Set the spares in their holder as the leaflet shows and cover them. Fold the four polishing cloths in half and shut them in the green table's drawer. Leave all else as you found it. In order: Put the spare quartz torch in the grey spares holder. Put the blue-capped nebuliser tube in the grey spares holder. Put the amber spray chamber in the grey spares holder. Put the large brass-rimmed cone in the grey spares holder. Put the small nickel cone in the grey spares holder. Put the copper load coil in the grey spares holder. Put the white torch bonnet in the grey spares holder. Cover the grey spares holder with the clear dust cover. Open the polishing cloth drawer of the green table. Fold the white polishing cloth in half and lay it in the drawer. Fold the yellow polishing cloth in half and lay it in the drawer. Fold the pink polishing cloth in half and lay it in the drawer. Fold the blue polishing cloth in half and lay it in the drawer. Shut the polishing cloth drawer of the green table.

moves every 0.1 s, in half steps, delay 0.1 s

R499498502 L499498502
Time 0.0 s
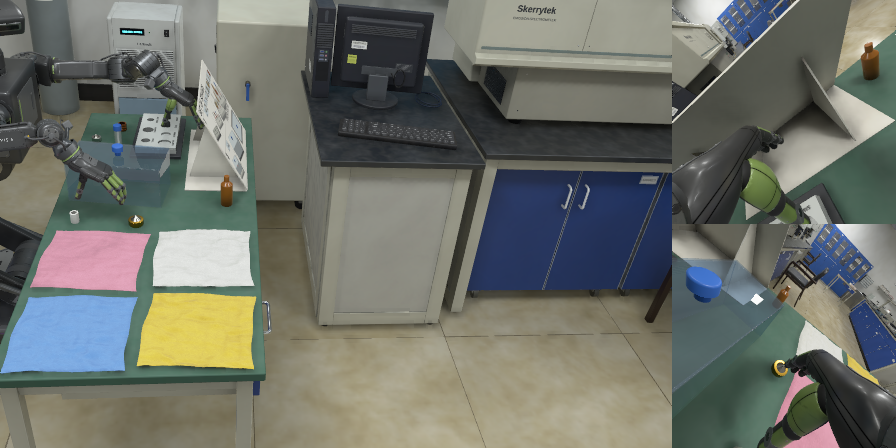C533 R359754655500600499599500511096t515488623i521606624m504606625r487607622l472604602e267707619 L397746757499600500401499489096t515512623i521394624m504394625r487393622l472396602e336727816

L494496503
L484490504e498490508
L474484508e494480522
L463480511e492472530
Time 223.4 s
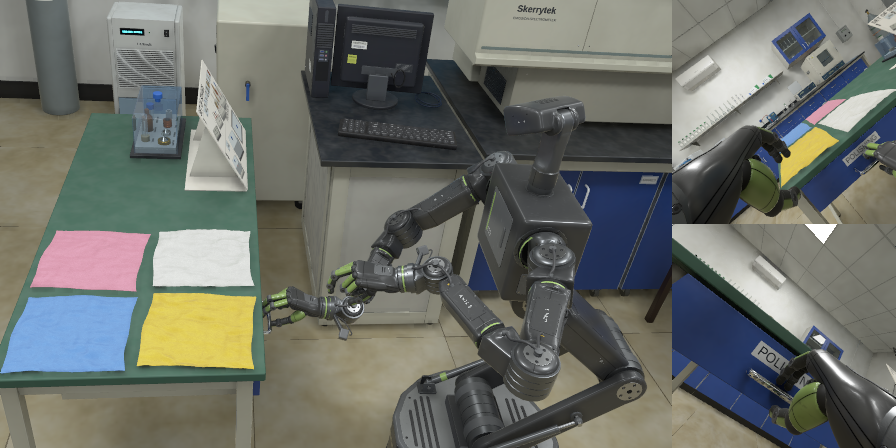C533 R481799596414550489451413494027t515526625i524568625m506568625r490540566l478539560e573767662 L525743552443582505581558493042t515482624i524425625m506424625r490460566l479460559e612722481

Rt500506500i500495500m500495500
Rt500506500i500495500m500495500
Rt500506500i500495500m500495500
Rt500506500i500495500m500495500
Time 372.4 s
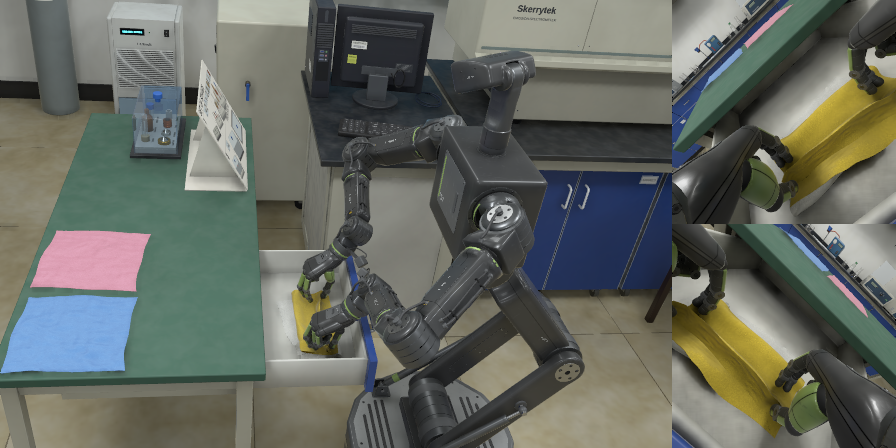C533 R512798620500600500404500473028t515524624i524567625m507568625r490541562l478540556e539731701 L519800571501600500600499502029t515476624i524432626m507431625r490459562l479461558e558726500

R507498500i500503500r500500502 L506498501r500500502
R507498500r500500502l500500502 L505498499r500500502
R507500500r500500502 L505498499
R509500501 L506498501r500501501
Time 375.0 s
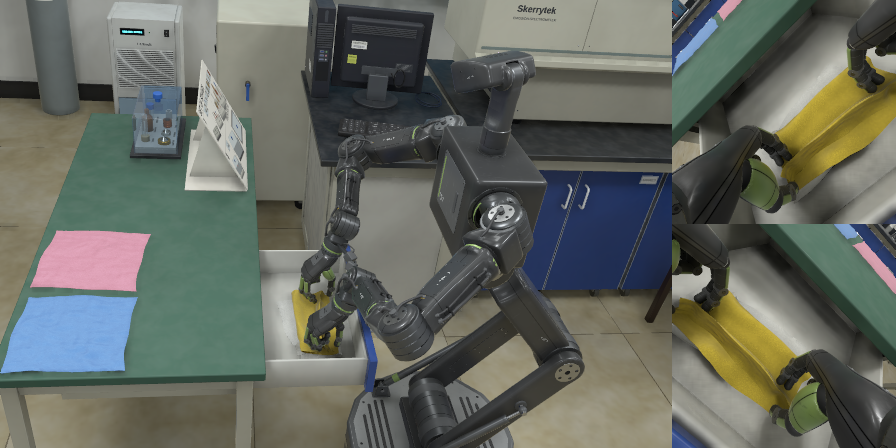C533 R516798620525597506407526475026t515527624i524569625m506569625r490540566l478539559e535728698 L522800571525597501597475502029t515475624i524431625m506431625r490460566l479461560e554722501

R511496502502500492500t499496501i500502500m500501500r500500501l500500501 L511498502501500491500t500499500i500501500m500501500r500500499l501500500
R512496500501500494500i500501500m500501500l500500501 L511498502500500493500t500502500r500500501
R512498500500500496500m500502501 L512498500500500496500t500504501r500500501l500500501
R512498500502500497500t500500501i500501500 L512498500500500496500
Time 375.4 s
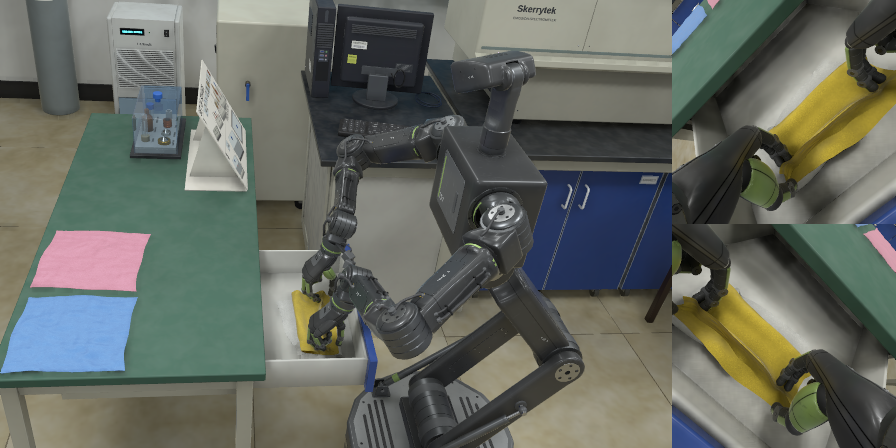C533 R518797620531595508408532476025t515528624i523568625m506568624r490540565l479539559e535728697 L524800572532595500595468502025t515472624i523432625m506432625r490460566l479461559e553721502

R512498503502500497500t501506499i500499500m500497500r500500499l500500499 L512498500500500496500
R512498500t501500500m500499500r500500501l501500500 L511498502500500496500
R509498501501500498500t500498500l500500501 Le495494501
R506498501501500498500i500500501r500500501l500500501 L506498501
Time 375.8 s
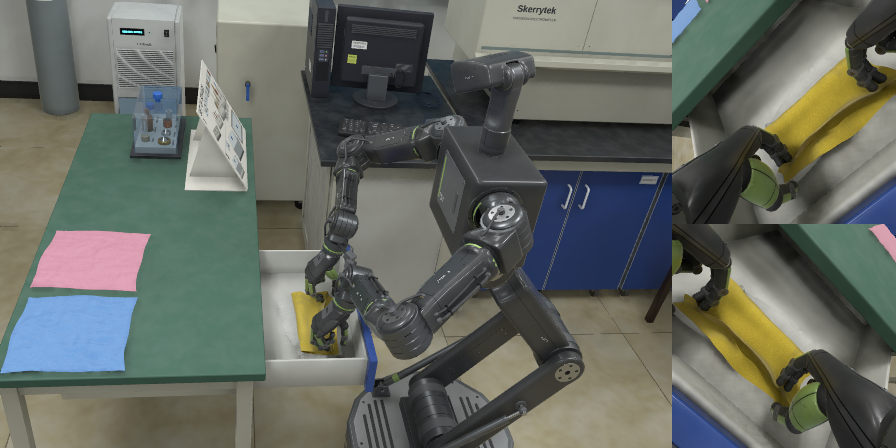C533 R520797620533594509409534476022t515529624i523567625m506566625r490540566l479539559e535728697 L526799572535594501594465502027t515474625i524432625m506432625r490460566l479461560e554721501

hold
hold
hold
hold
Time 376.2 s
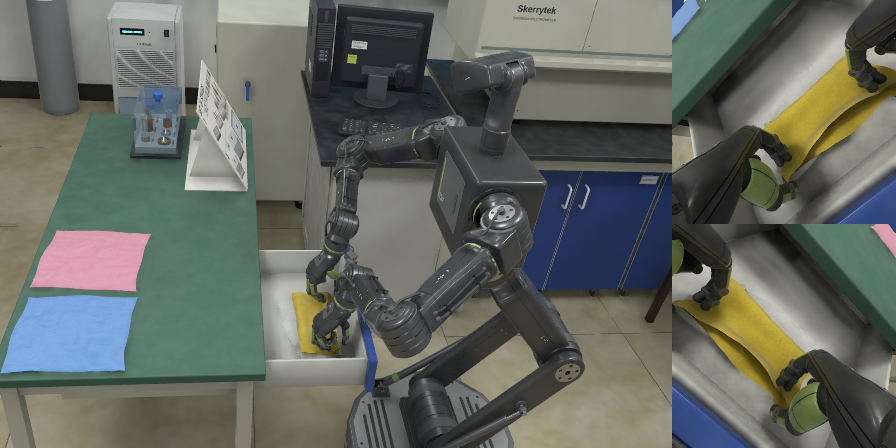C533 R521797621534594509410535476026t515526624i523567626m506567625r490540567l479539560e535728697 L527799572535594501594465502027t515474625i524432625m506432625r490460566l479461560e553721501

hold
hold
R503492499 L500492500
R503486499t500499500i500501499m500501500e493488500 L500486500
R500478500 L500478500
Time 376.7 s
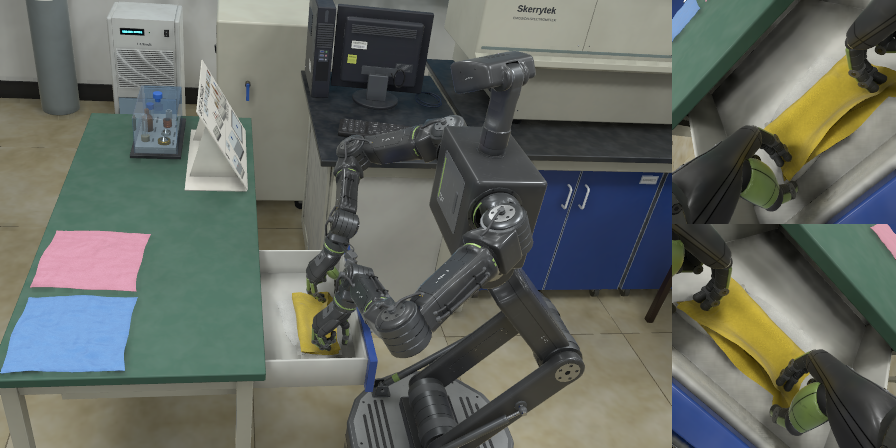C533 R521796620534594509410535476026t515526624i523567626m506567625r490540567l479539560e535728697 L527799572535594501594465502027t515474625i524432625m506432625r490460566l479461560e553720501

R498470499t500498500i500502500m500502500 L500470500t500502500i500498500m500498500
R497464501 L498464499
R496460500t500497500i500502500m500503500 L496460500t500503500i500497500m500497500
R491460499498500503500t500498500m500502500 L494460499499500502500
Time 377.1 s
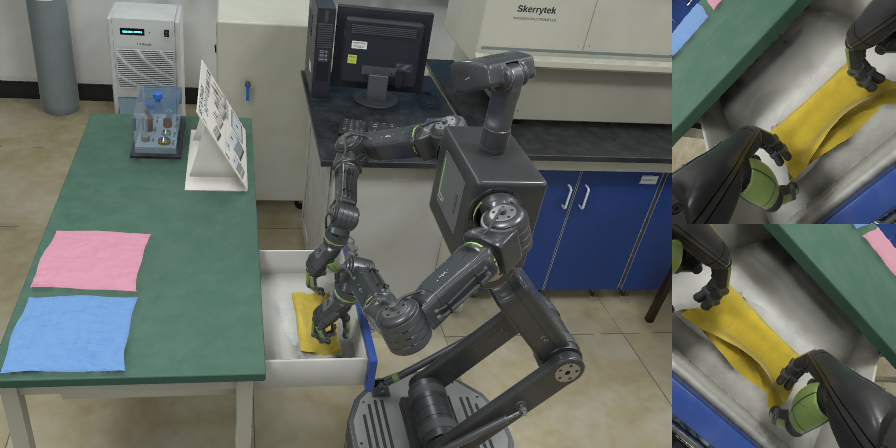C533 R520790621534594509410535476030t515524624i523569625m506569625r490540567l479539560e533725698 L526792572535594501594465502030t515476625i524430625m507430625r490460566l479461560e553718500

R488462500498500508500t500497500i500503500m500502500 L490462497499500509500t500502500i500498500m500498500
R484462500496500514500t500498500 L485464494499500513500t500502500
R482464499496500519500t500498500i500503500m500502500 L482466492501500519500t500502500i500498500m500498500
R481470501495502520500 L480468491500500523500e506486490
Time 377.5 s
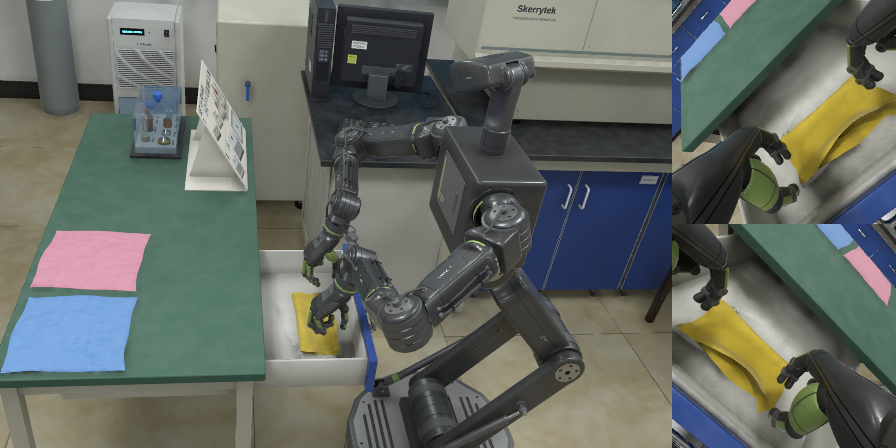C533 R517782620527596507407527475035t515522624i523572625m506572625r490540567l479539560e532722699 L523784571528596500596472502035t515478624i524428625m507428625r490460566l479461560e553714499

R478474501494502522500t500498500m500502500 L482474492499500522500t500502500i500498500m500498500e504486489
R479478500495500520500 L483478493500500521500i500499500
R484482500494500518500i500501500m500501500 L485484494501500519500i500499500
R488488500496502514500 L490488494499500513500
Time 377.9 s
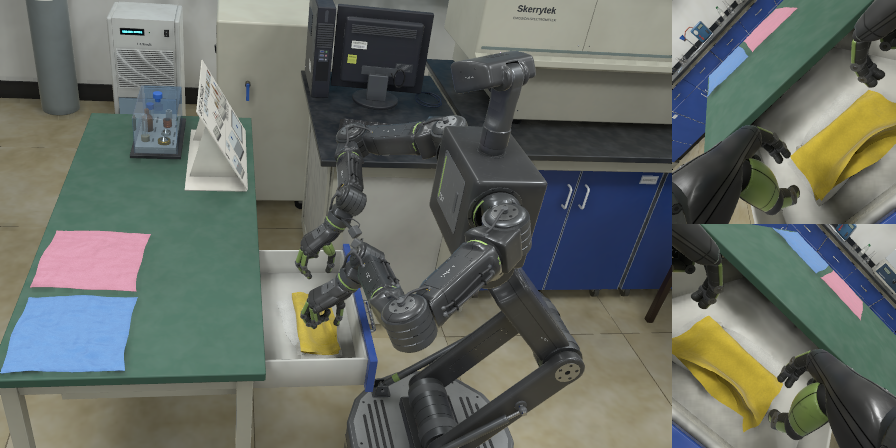C533 R512777620513599503404514475038t515520624i523574625m506574625r490540567l479539560e533720701 L518780569514599500599486502039t515480624i524426625m507426625r490460566l479461560e554712496

R493492500498502511500 L493492496499500509500
L497494498
R500498500 L500498500501500503500
hold
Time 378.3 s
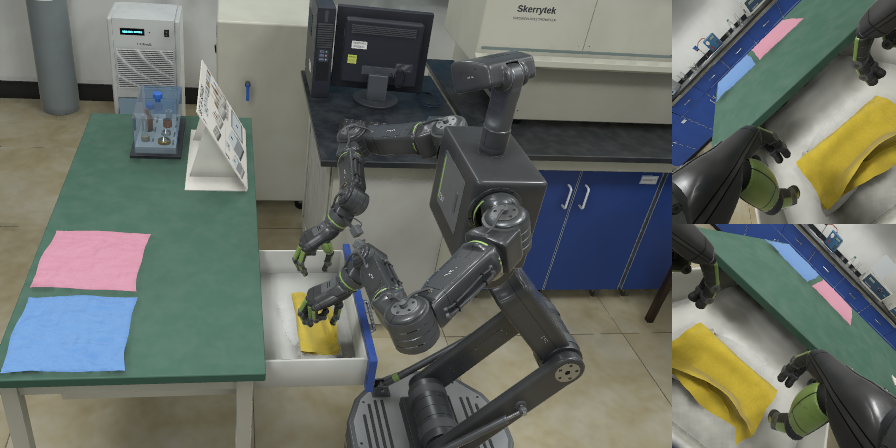C533 R509776620505600501403506476039t515520624i523574625m506574625r490540567l479539560e534721702 L516778568506600500600494502039t515480624i524426625m507426625r490460566l479461560e555712495

L503498499
hold
R503500495 L500496496
R507502488499502502500t500501500 L500494493
R511504481i500499500 L498492487499500502500
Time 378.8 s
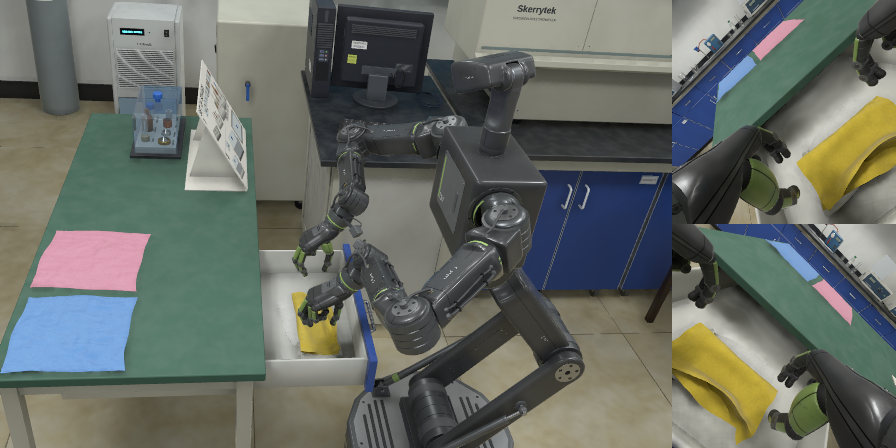C533 R509776620505600501403506476039t515520624i523574625m506574625r490540567l479539560e534721702 L516778568506600500600494502039t515480624i524426625m507426625r490460566l479461560e556712495

R514508476498504503500i501500500e490512473 L497492482
R514512471500506504500t501505500i500498500m500497500r500500499l500500499 L497490477499502502500
R515514467500506504500t501500500i500501500m499500500 L496490475501502503500
R516518468500506504500t500505500i499497500m500497500 L495488474
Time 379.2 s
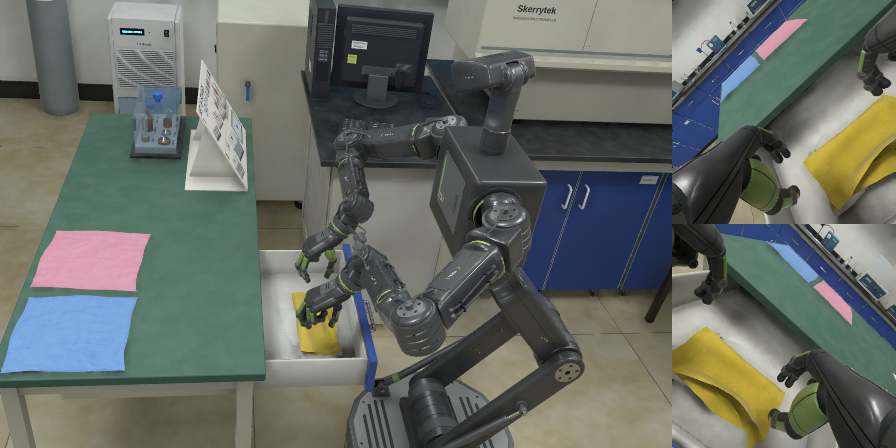C533 R512778615503600500402503479037t515522624i524574625m506573625r490540566l479539560e532724696 L515777564505600499600495501039t515480624i524426625m507426625r490460566l479461560e558710492

R516522468498506503500t500499500i500500501m500499500 L496488475
R515524470499504502500t500504500i500498500m500498500 L496488475499500502500
R515524474501504503500t500498500 L495488474
R514526476499504502500 L495488474501502503500
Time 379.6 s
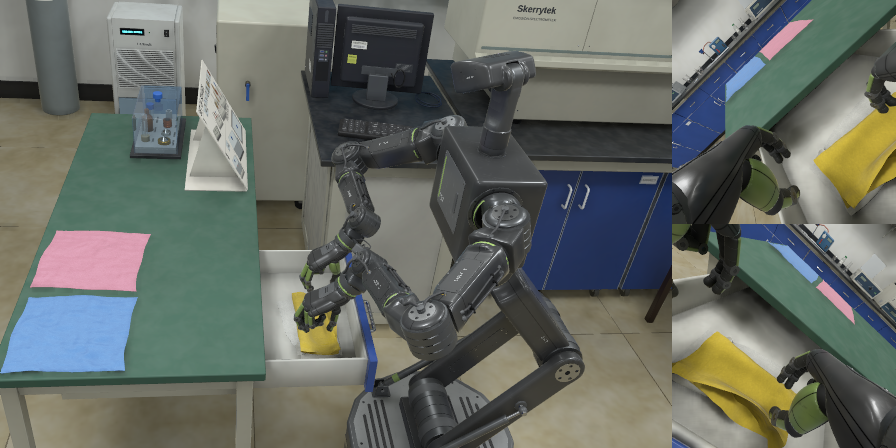C533 R515783608501600500401501483033t515524624i524573626m506571625r490540566l478539559e531730688 L514774558503600500600497501039t515480624i524426625m507426625r490460566l479461560e563708488

R513530478499504502500 L496490475
R512530479m500501500e502518473 L496490475498500503500
R512532484500502500500e502516476 L495488476498500503500e517484487
R509530489500502500500e506516482 L496488479
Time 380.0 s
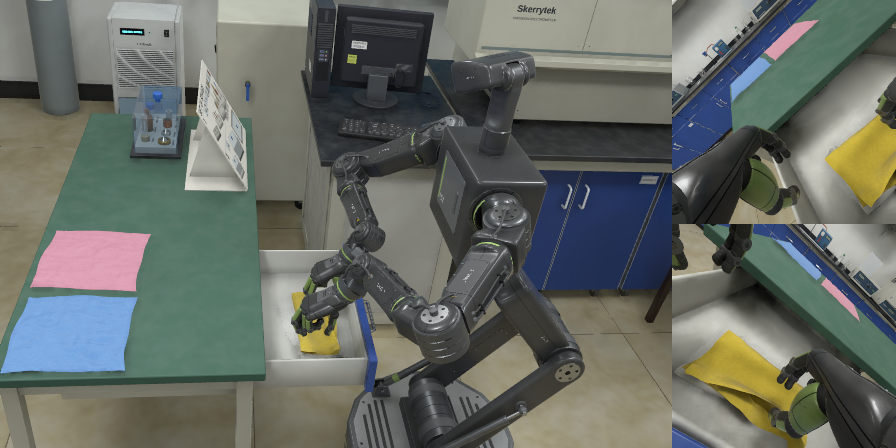C533 R517790602500600500401500486034t515522624i523571625m506571625r490540566l478539559e532735682 L512773552502600500600498501039t515480624i524426625m507426625r490460566l479461560e567706484

R508528491500502500500e506514485 L497490482
R506520494 L497492485501500503500
R504514498 L499494490
R503506499
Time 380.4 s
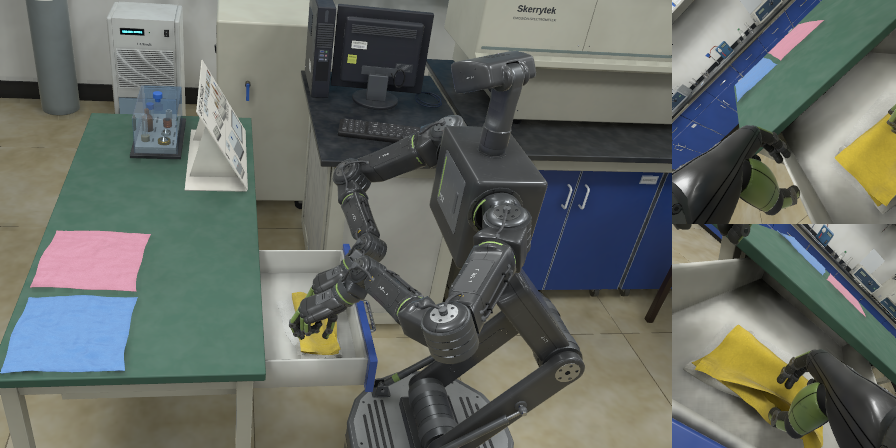C533 R518796600500600500401500487034t515522624i523571625m506572625r490540566l478539559e533738679 L511771548500600500600500500039t515480624i524426625m507426625r490460566l479461560e571703482

hold
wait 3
L501496503
R501498503 L500496504
hold
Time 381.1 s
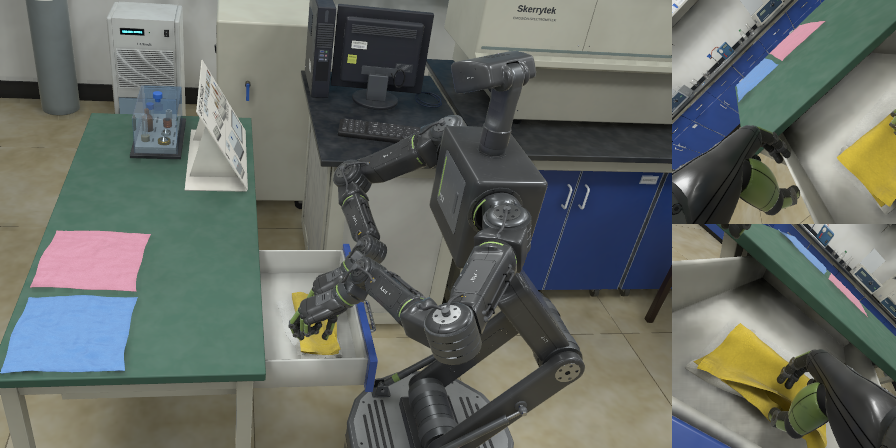C533 R518797600500600500401500487034t515522624i523571625m506572625r490540566l478539559e533739678 L511771547500600500600500500039t515480624i524426625m507426625r490460566l479461560e571703481

hold
hold
R502500501
R502502501
R502504501
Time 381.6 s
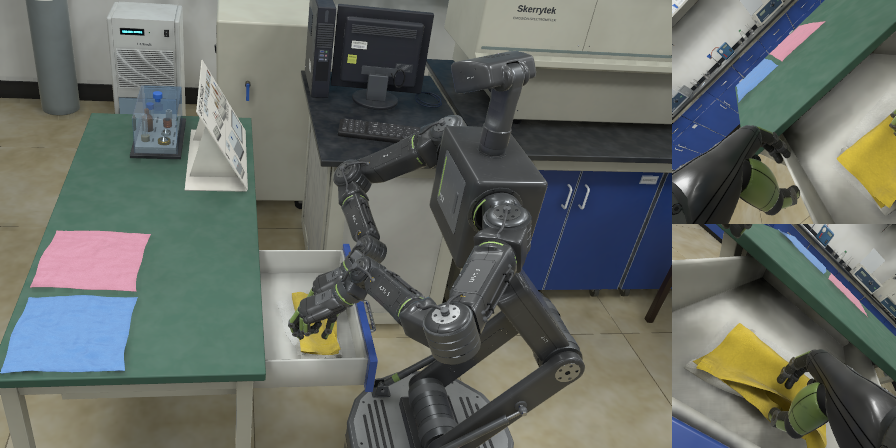C533 R518797600500600500401500487034t515522624i523571625m506572625r490540566l478539559e533739679 L511770548500600500600500500039t515480624i524426625m507426625r490460566l479461560e571703482

R501504503
R501504503
R502504501
R502504501
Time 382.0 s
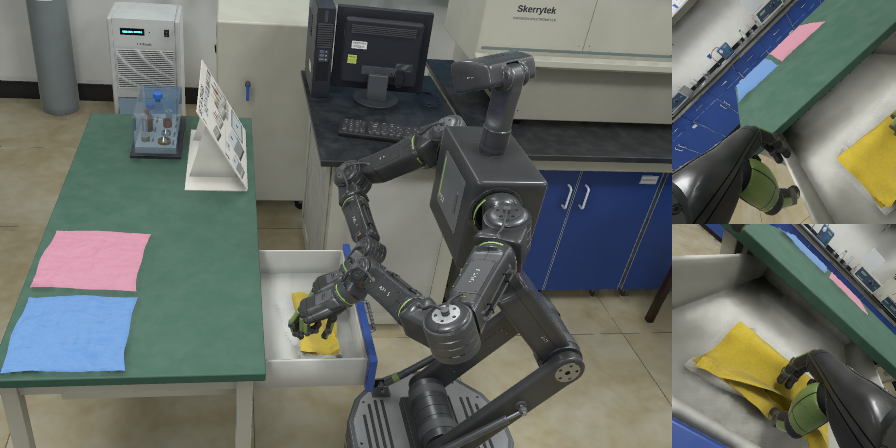C533 R518798600500600500401500487034t515522624i523571625m506572625r490540566l478539559e534739679 L511770548500600500600500500039t515480624i524426625m507426625r490460566l479461560e571703482

R502504501
R502504501
R502504501
R502504501
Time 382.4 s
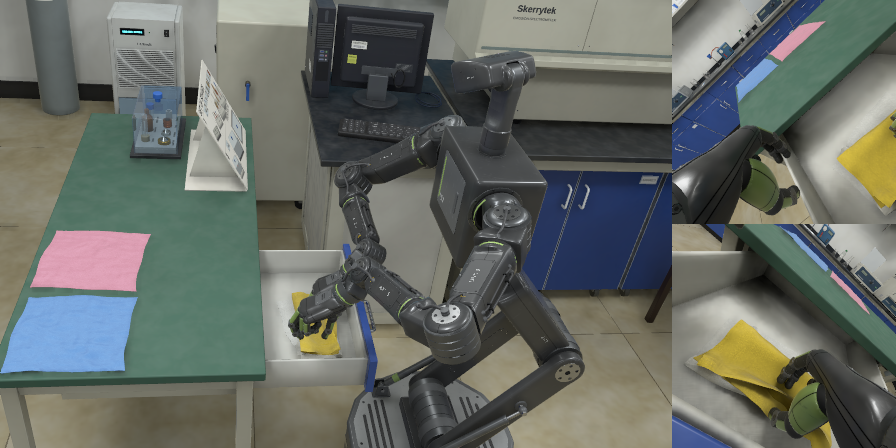C533 R518800600500600500401500487034t515522624i523571625m506572625r490540566l478539559e534740678 L511770548500600500600500500039t515480624i524426625m507426625r490460566l479461560e571703482

R501504503
R501504503
R501504503
hold
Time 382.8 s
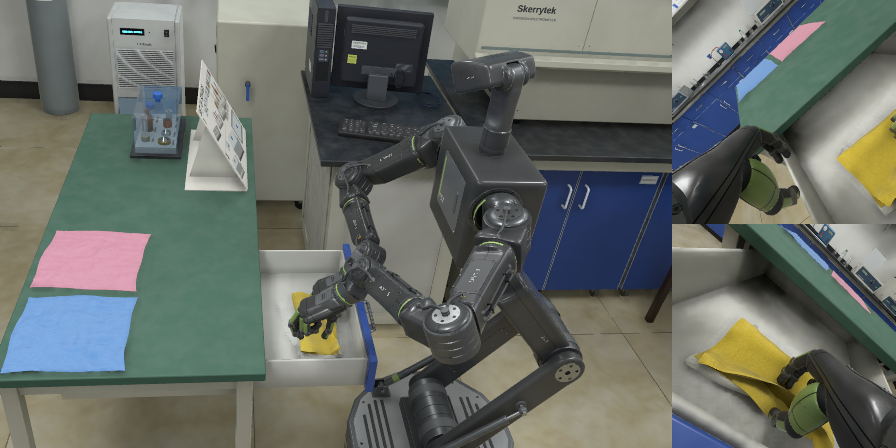C533 R518801600500600500401500487034t515522624i523571625m506571625r490540566l478539559e534740678 L511770548500600500600500500039t515480624i524426625m507426625r490460566l479461560e571703482

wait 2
Rt500488500i500515500m501514500
R499502502t500481500i500525500m501524500
Ri500526499m501525499
R496504502i500518498m500519499
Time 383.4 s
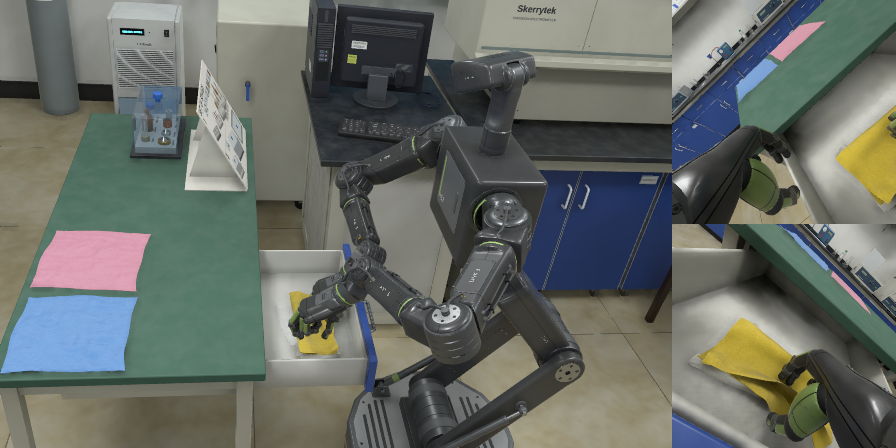C533 R518801600500600500401500487056t515512624i523583626m507583625r490540566l478539559e535740678 L511770548500600500600500500039t515480624i524426625m507426625r490460566l479461560e571703482

R495502501i500507498
R495500501i500495500
R495502501i500491502m500501501
R495502501m500498501
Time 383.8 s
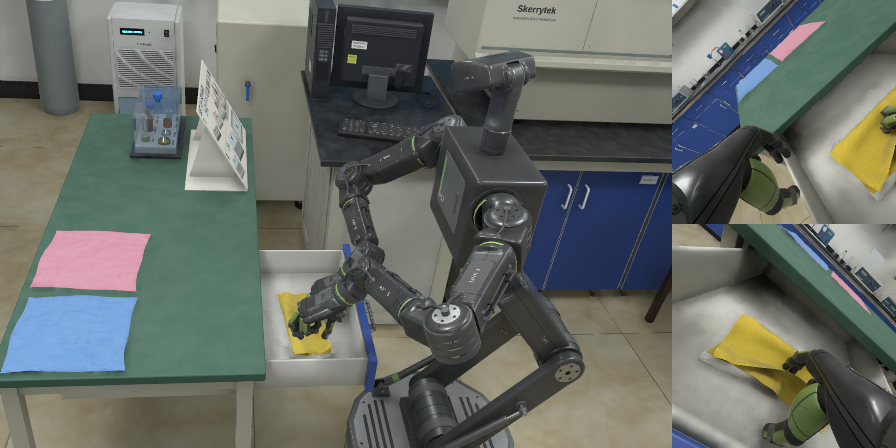C533 R517801600500600500401500487081t515503624i523598624m507600624r490540566l478539559e534740678 L511770548500600500600500500039t515480624i524426625m507426625r490460566l479461560e571703482

R495502501i500495501m500497501
R496502502i500496500m500497501
R496502502m500497501
R496504502i501498500m500497501
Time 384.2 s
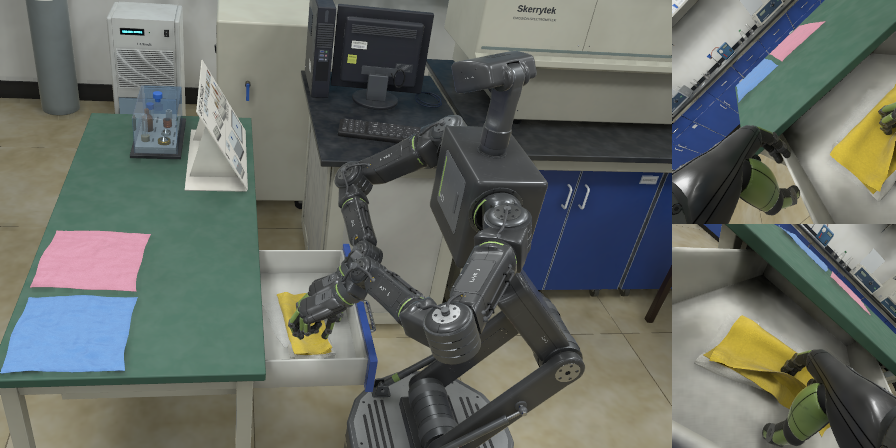C533 R516801599499600500401499487075t515503624i523591625m507596625r490540566l478539559e534740678 L511770548500600500600500500039t515480624i524426625m507426625r490460566l479461560e571703482

R496504502m499497501
R496504502m499498501
R496502502m499498501
R498504503i500501500
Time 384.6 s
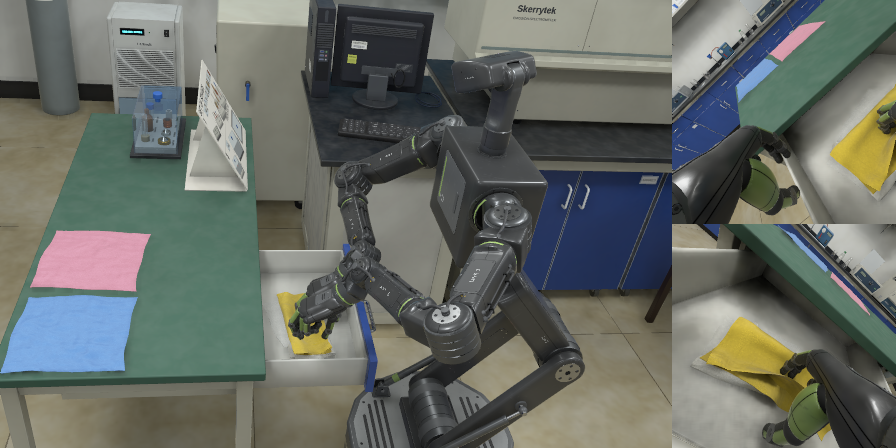C533 R514801599499600500401499487072t515503624i524589625m506591625r490540566l478539559e534740678 L511770548500600500600500500039t515480624i524426625m507426625r490460566l479461560e571703482

R499504502
Rm500502501
hold
hold
R502498504500500500500t500501500
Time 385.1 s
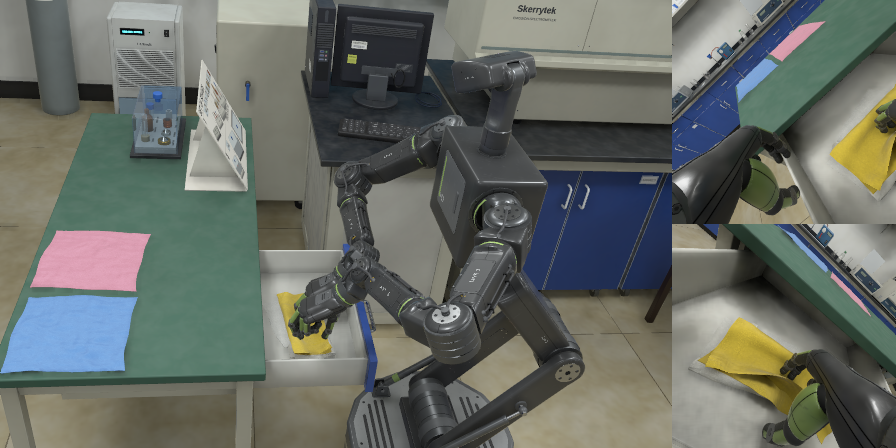C533 R514801599499600500401499487071t515503624i524590625m506588625r490540566l478539559e534739678 L511770548500600500600500500039t515480624i524426625m507426625r490460566l479461560e571703482

R502498504501500498500i499499500
R502496504t500501500
R502490504t500502500m500501500
R501486503t500508500i500497500m500496499
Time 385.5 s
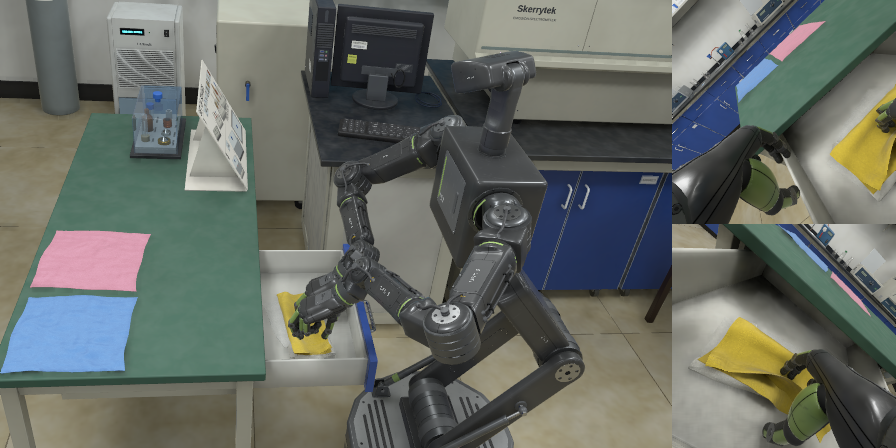C533 R514800599500600500401500487070t515504624i523589625m506590626r490540566l478539559e534739678 L511770548500600500600500500039t515480624i524426625m507426625r490460566l479461560e571703482

R500486500t500506500i500495500
R496488500499500502500t500505500i500495500m500495500
R491492499498498503500t500505500i500490500m500490500
R488496500498496503500i500495500m500495500
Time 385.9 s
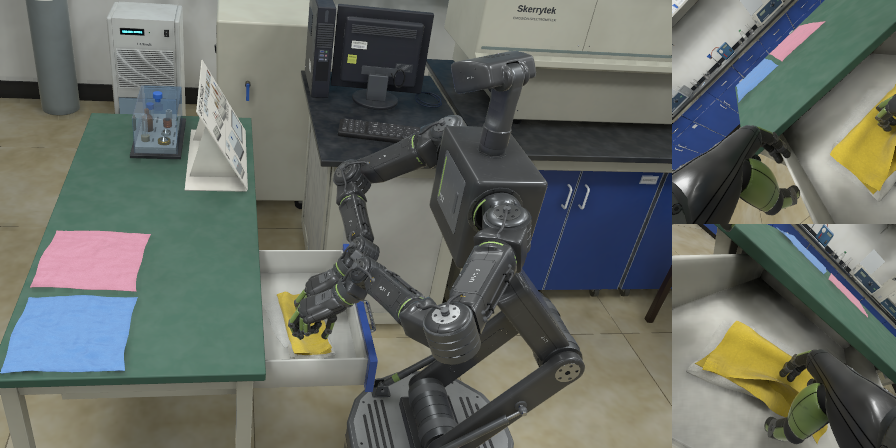C533 R513798599499600500401499487058t515511624i523584625m506585625r490540566l478539559e533739678 L511770548500600500600500500039t515480624i524426625m507426625r490460566l479461560e571703482

R487498502t500504500i500495500m500495500
R487500502499498502500t500504500i500495500m500495500
R490504501t500504500
R496506500t500504500m500496500
